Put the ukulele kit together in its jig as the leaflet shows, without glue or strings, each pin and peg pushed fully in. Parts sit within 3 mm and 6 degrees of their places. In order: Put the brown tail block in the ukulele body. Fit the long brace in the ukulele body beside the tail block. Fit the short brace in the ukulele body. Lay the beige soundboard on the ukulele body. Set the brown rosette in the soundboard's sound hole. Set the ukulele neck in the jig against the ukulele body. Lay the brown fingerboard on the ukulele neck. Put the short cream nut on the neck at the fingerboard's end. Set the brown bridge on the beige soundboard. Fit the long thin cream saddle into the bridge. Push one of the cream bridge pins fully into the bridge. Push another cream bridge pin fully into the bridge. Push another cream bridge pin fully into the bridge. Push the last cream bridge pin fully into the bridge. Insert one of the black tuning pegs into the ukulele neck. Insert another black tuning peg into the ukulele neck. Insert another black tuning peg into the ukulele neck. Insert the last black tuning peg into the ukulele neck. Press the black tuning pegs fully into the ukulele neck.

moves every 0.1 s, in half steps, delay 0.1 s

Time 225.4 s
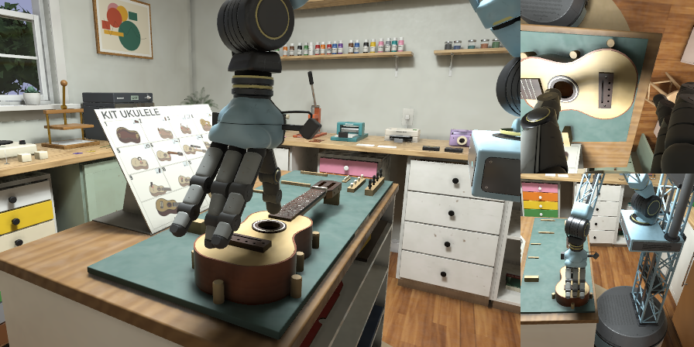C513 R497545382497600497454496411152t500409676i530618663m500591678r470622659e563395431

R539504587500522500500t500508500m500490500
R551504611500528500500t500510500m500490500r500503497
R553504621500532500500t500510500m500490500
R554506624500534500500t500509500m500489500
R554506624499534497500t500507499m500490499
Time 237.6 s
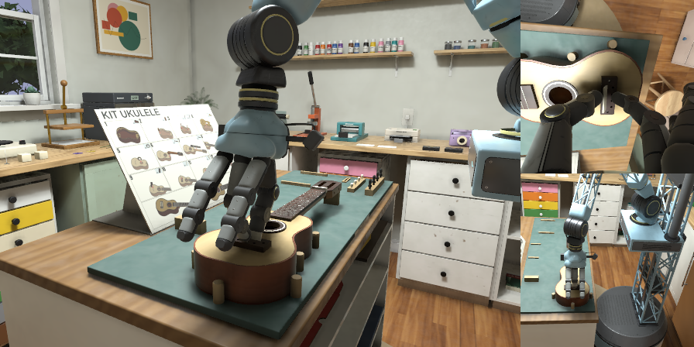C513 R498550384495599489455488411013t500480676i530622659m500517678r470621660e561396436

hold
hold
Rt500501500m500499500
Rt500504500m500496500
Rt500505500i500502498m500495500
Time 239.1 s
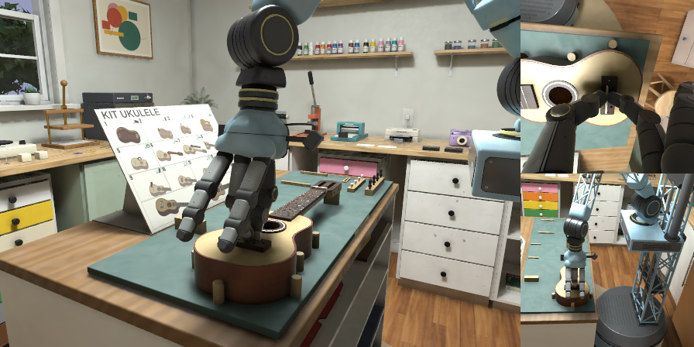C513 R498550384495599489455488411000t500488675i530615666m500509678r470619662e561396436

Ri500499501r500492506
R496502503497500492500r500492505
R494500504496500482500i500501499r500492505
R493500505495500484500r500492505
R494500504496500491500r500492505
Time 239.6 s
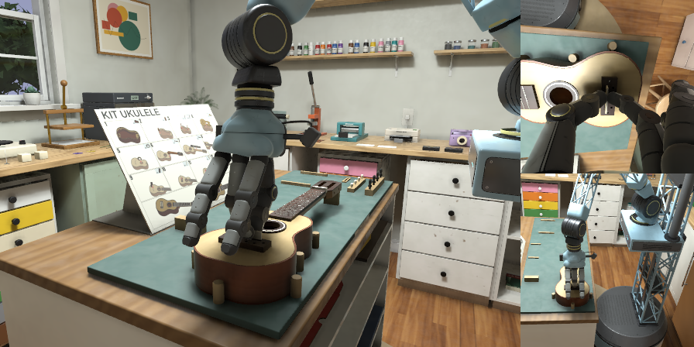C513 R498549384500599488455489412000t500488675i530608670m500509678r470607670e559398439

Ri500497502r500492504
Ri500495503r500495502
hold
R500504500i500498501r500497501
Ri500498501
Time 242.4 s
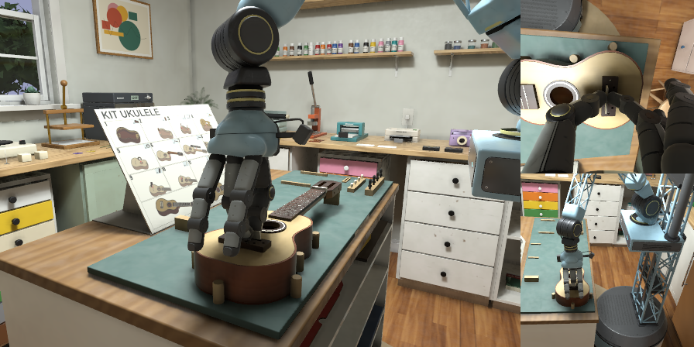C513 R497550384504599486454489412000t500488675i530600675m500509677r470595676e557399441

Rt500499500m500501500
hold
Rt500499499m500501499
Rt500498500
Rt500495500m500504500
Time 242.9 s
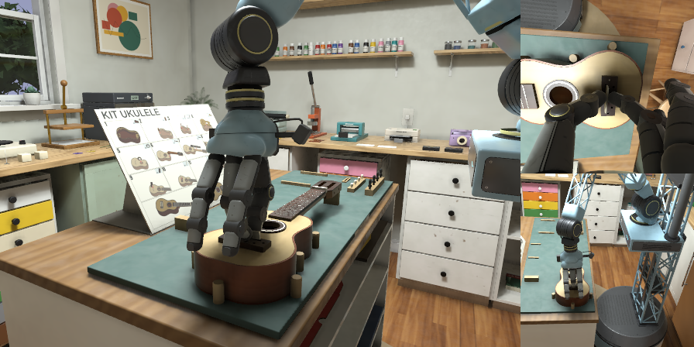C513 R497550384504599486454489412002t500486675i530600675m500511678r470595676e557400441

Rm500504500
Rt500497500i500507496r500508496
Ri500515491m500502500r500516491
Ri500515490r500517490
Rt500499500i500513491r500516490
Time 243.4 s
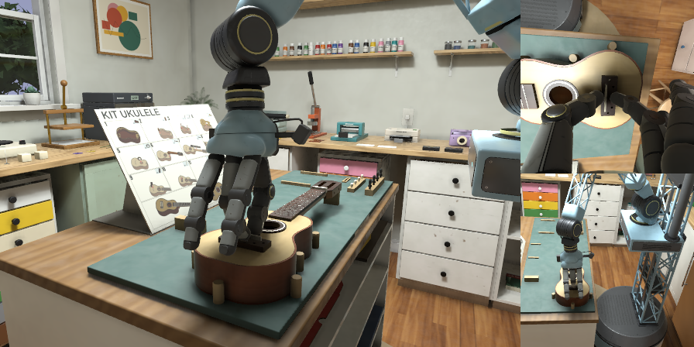C513 R497550384504599486454489412010t500482676i530609669m500515677r470605671e557400441

Ri500506495m500501500r500513491
Ri500507494r500511492
Ri500505496r500508494
Ri500506495
Rr500502498
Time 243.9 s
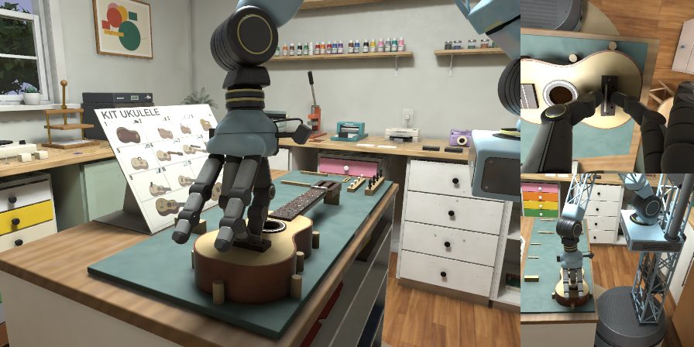C513 R497550384504599486454489412011t500481676i530617664m500516677r470624658e557400441

R505492512502504501500t500498500i500505496m500502500
R517470533502510501500i500505496r500502498
R535462563502518501500t500499500i500505496
R550474595502526501500i500503497
R559492613502532501500
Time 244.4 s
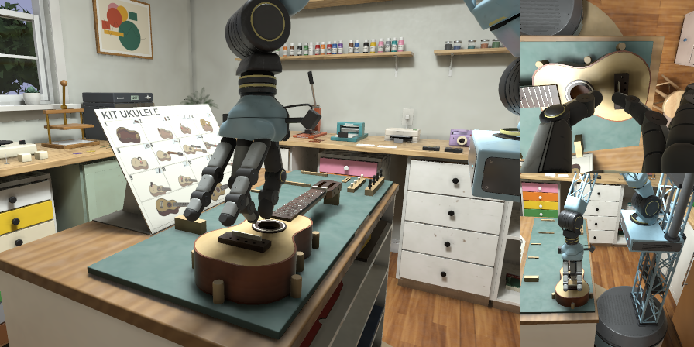C513 R502544393502599487446490416015t500480676i530623659m500518678r470622659e564394443

R564500618502534501500r500503497
R566502618503534499500
R566502618503534499500
R566502618503534499500
R566502618503534499500
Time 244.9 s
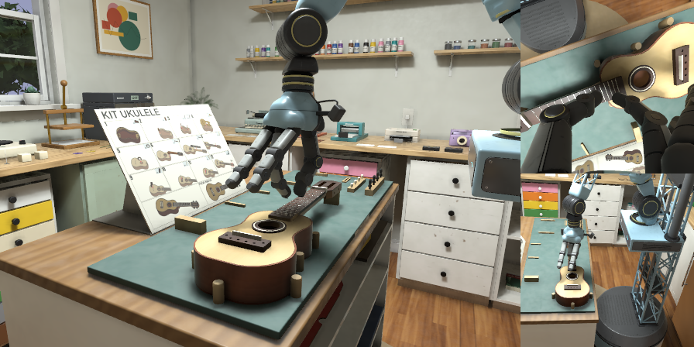C513 R518543423496599489424490436015t500480676i530624657m500518678r470622659e582384451

R566504618504534500500
R564504618505534498500
R564502618504532497500
R564502618503532499500
R565504620503534499500
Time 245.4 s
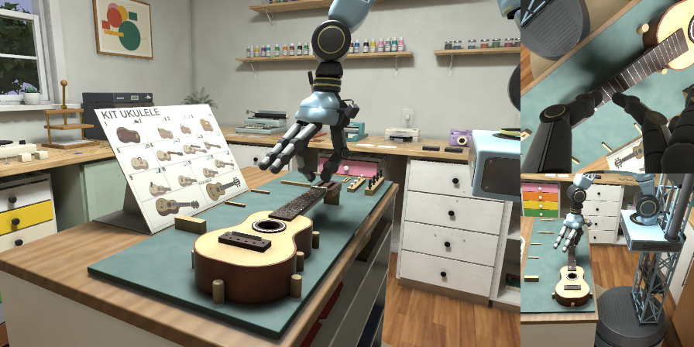C513 R535543454494599492408491461015t500480676i530624657m500518678r470622659e597379456

R564502618505534498500
R564502618505534498500
R564502618505534498500
R566502618504534497500
R563502619504534497500
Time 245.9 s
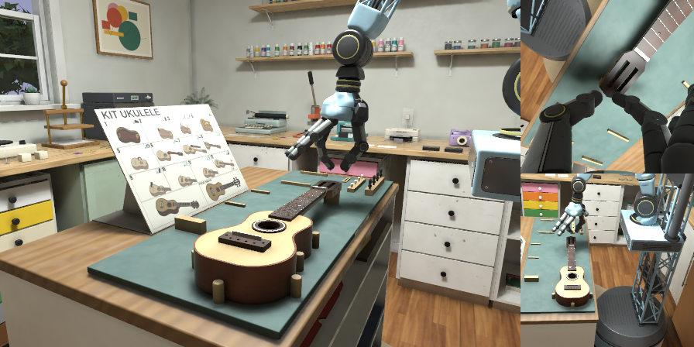C513 R552543484492600497401491491015t500480676i530624657m500518678r470622659e607377461

R561510618504532497500
R562520617504532496500
R554540601504528496500
R536564574504520497500
R519576543503512499500
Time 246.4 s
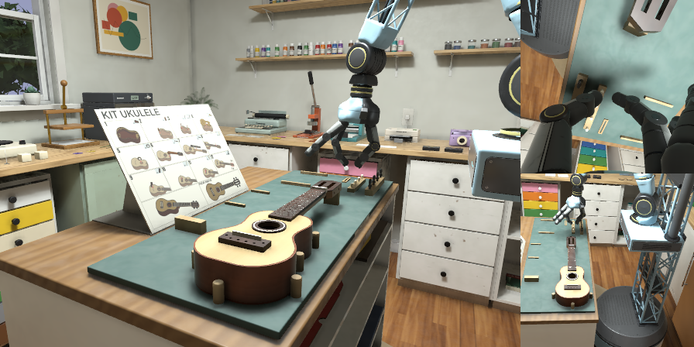C513 R567548512493600500402493518015t500480676i530624657m500518678r470622659e609379472

R506570519
R500548504
hold
R496506500503500499500
hold
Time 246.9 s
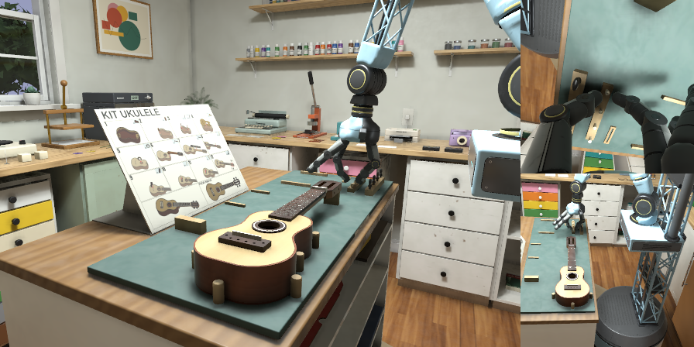C513 R569560516493600501403493521015t500480676i530624657m500518678r470622659e602386485

hold
hold
R497514501
R496522500
R495526502
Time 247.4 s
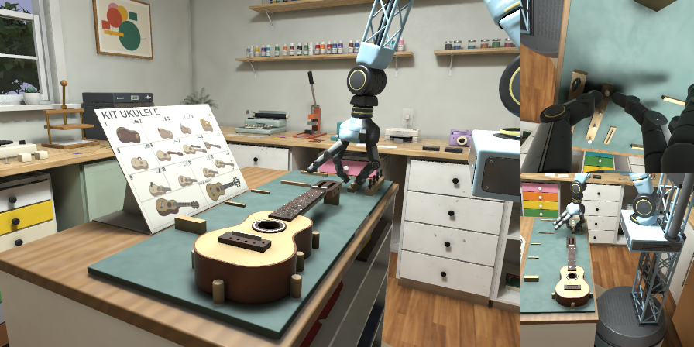C513 R569561515494600502403493521015t500480676i530624657m500518678r470622659e600386484

R496522503
hold
hold
R497504501
R497504501
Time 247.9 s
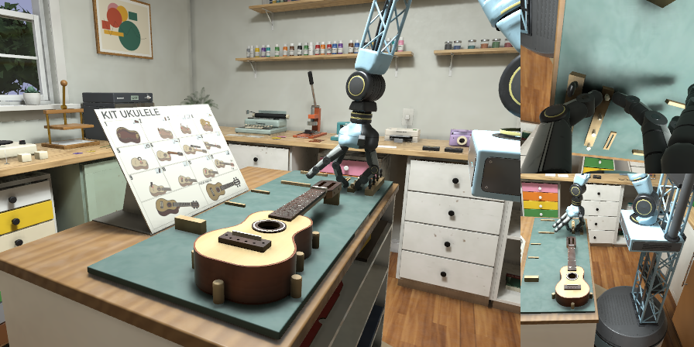C513 R569564515494600502403493521015t500480676i530624657m500518678r470622659e598388487

Rt500501500r500502498
Rt500500501m500496500
Rt500500501
Rt500499500r500503497
Rt500500499m500496501
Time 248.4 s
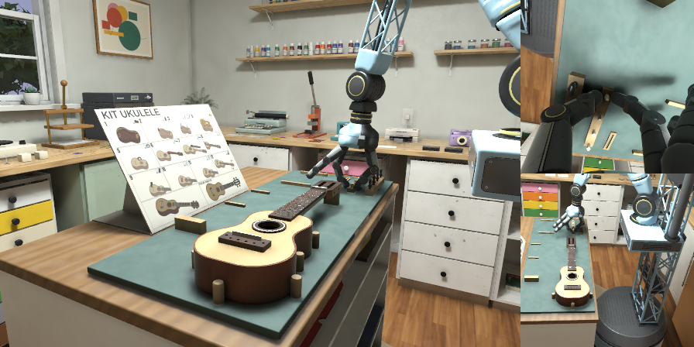C513 R569564515494600502403493521012t500480676i530624657m500515678r470621660e598389487

Rm500496500
Rt500503499m500498499
Rt500506499i500496503m500495497r500501499
R499500502i500493506m500495497r500499501
R499476502t500505499i500492506m500495498r500497502
R496448498t500504499i500492506m500494498r500497502
R487422478500508500500t500504499i500492506m500493498r500496503
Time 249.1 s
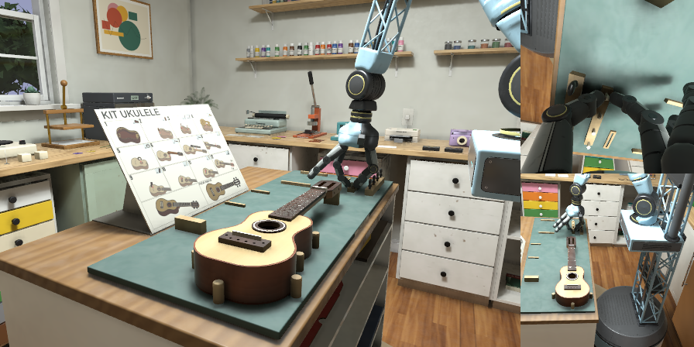C513 R569563516494600502403493521005t500484675i530619662m500512677r470619662e599387486

R475414456499516502500t500505498i500492505m500492497r500492506
R463434436499524502500t500506498i500492505m500491497
R457464426499528502500i500492505r500492505
R452484422499530502500t500506498i500492505r500494504
R450492426499530502500i500492504r500494503
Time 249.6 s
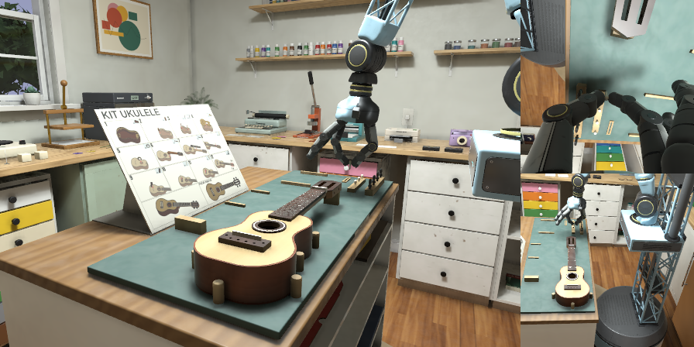C513 R563545504492600504407492536003t500484675i530607670m500511677r470609669e607377465

R449494432499528502500t500506498i500491504m500491496r500494503
R448498435499528502500i500493504
R450498434499528502500r500494503
R457498431501526503500r500494503
R458500432501524503500
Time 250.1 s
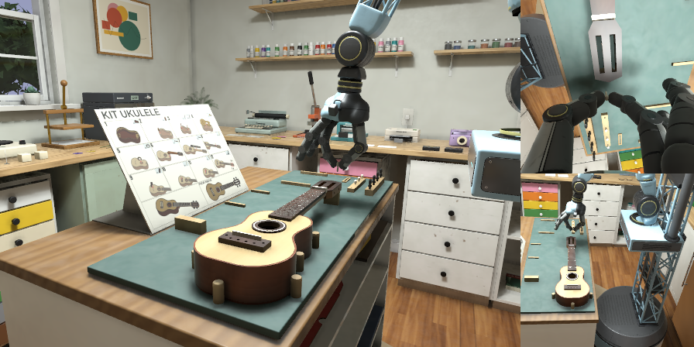C513 R551543485492600506420490559003t500484675i530596676m500511677r470601673e604376453

R462502429499526502500
R467502427499526502500i500499500r500497501
R471502425501526503500
R471502425502526501500
R466504425500528500500
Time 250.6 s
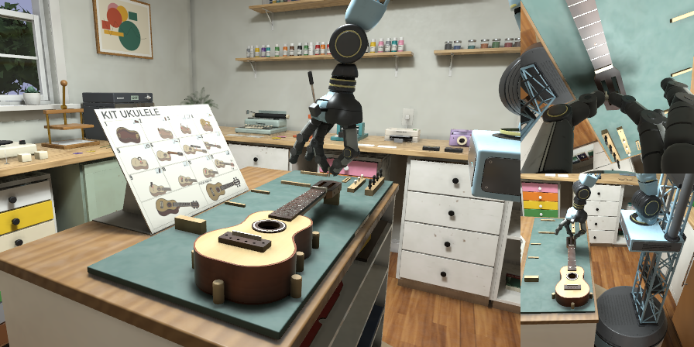C513 R543543467492599509436488576003t500484675i530594677m500511677r470595676e600376443

R462502425499528502500
R460502424501530503500
R458500418502532501500
R452500413502534501500e499502457
R447500406502536501500
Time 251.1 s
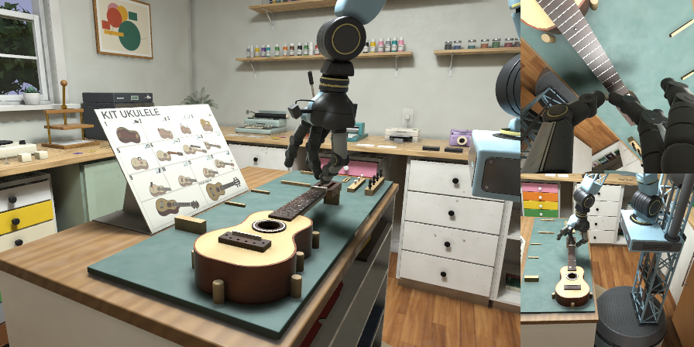C513 R534542446494599513458486590003t500484675i530594676m500511677r470594676e596378432

R441500399502538501500
R437500390502540501500
R437500385502544501500
R437500385502546501500
R435498384503544499500
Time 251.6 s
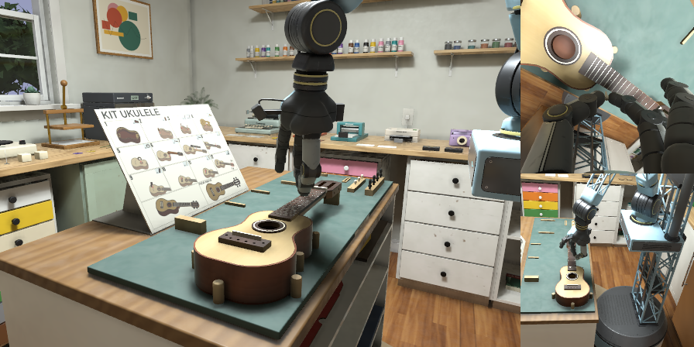C513 R520542420499599517492483598003t500484675i530594676m500511677r470594676e587382417

R435500384501544498500
R435502384501544498500
R439506391502542501500
R443512400502538501500
R457522425500528500500
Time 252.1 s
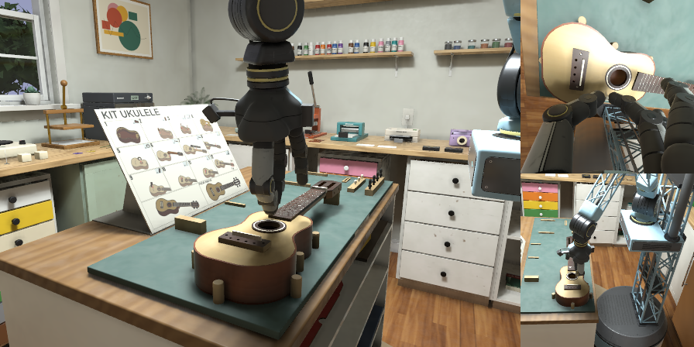C513 R505541390507598519531480593003t500484675i530594676m500511677r470594676e576392399

R474534458500516500500
R488532485498506499500
R495518497
R498506504500502500500
hold
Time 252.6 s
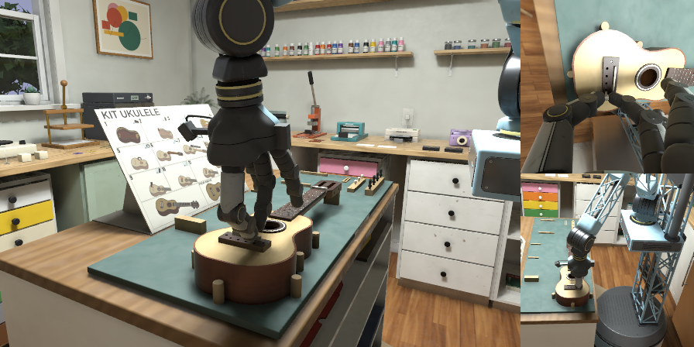C513 R499546378510598518544479588003t500484675i530594676m500511677r470594676e569400391

R499502502500500500500
R497506501
R498508504
R498510504
R496510503
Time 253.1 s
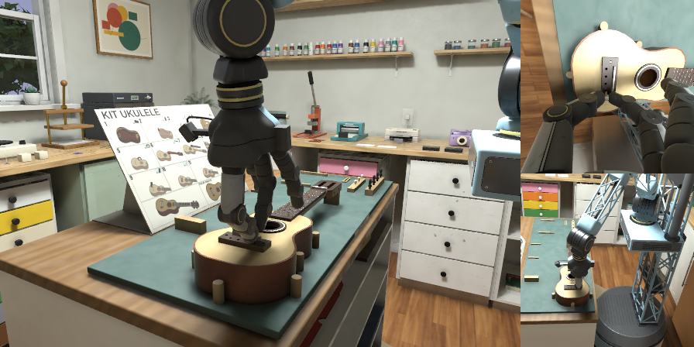C513 R500547379510598518544479587003t500484675i530594676m500511677r470594676e569400391

R497508501501500498500
R496506498504500497500
R496506498505500498500
R498508499506500496500
hold
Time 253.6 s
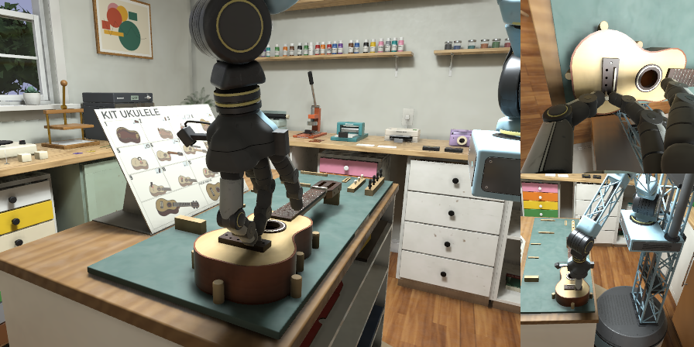C513 R499548379511597520544477587003t500484675i530594676m500511677r470594676e568402390

hold
R497502501
hold
hold
Rt500503499m500495498
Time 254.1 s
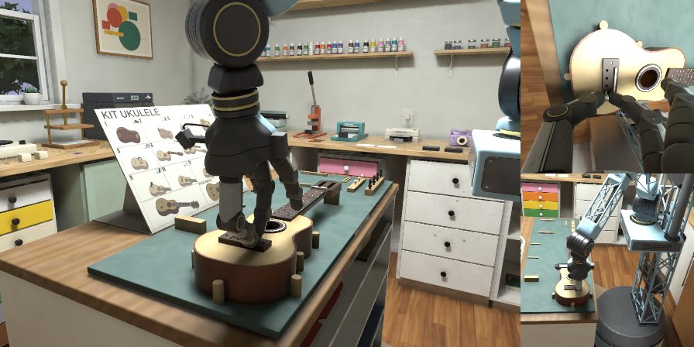C513 R499549379512597522544475586003t500484675i530594676m500511677r470594676e567403388

Rt500501500m500499500
Rt500499500m500501500
hold
Rt500499500m500501500
Rt500498500
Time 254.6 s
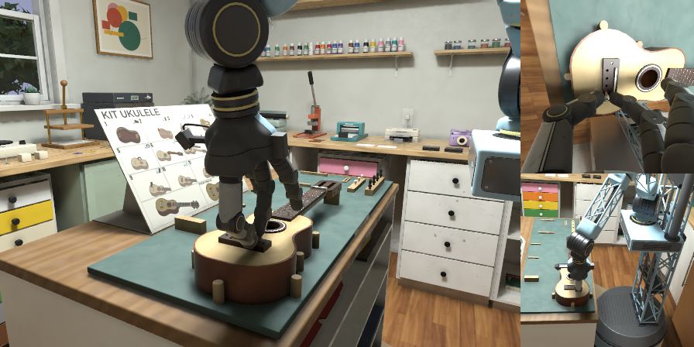C513 R499549379512597522544475586006t500483675i530594676m500513677r470594676e567403388

Rm500501500
hold
Ri500507497m500502500r500507497
Ri500517491m500503500r500519490
Ri500520488r500520489
